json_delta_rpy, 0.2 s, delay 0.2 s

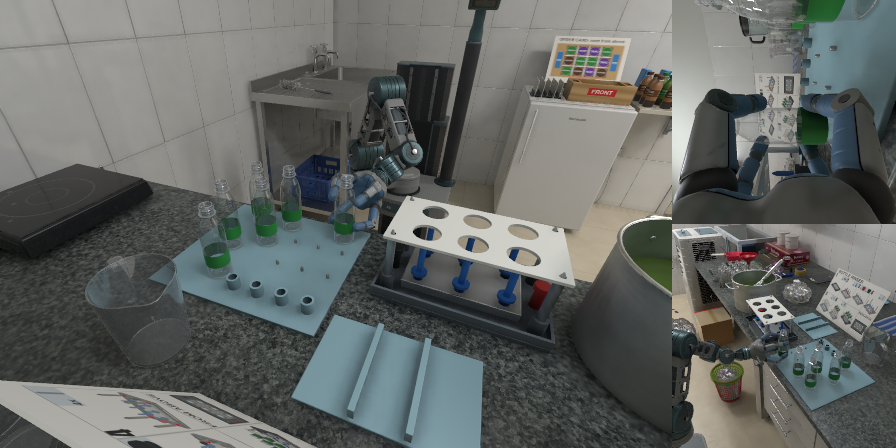R 679 -21 88, 99 -14 0, 9 70 -71, 69, tips 0 -43 158, 44 0 157, 0 45 158, -44 0 157. Base. Camera 1309 201 484, -78 -30 -55, -37 93 1

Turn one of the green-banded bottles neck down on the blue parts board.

{"arm": {"position": {"x": 0.0, "y": 0.2, "z": 14.1}, "rotation": {"roll": 1.1, "pitch": -0.2, "yaw": 0.0}, "grip": 0.32}}
